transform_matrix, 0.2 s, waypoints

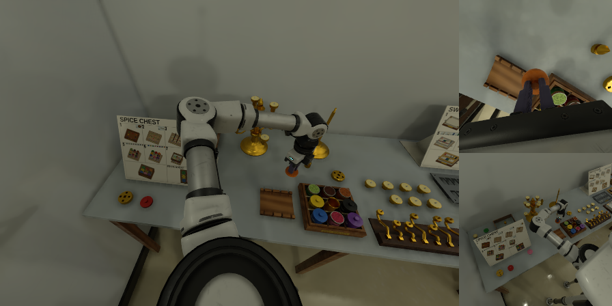R 664 -261 134, -1 1 -100, 61 -79 -1, 14. Base. Head 0 48. Camera 249 0 696, 67 0 -74, 0 -100 0
matrix: 0.794 0.608 -0.007 0.664 0.608 -0.794 0.007 -0.261 -0.001 -0.009 -1.000 0.134; gripper: 0.014
base: 0.000 0.000 0.000
head: -0.001 0.839

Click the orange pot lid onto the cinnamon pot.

matrix: 0.794 0.608 -0.005 0.648 0.608 -0.794 0.003 -0.316 -0.002 -0.005 -1.000 0.134; gripper: 0.000
head: 0.002 0.841
